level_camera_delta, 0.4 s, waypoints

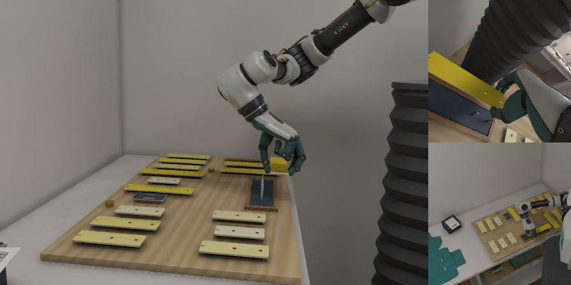R 159 237 894, 2 100 0, 99 -2 -15, 36, tips 15 20 124, 23 72 125, 7 72 125, -10 43 56, -22 42 51. Base. Camera 341, 0 20 98, 100 -2 0

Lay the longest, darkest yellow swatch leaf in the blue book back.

R463509495505500500485t502523494i500488498m499489497r500499500l500500500 B500500500
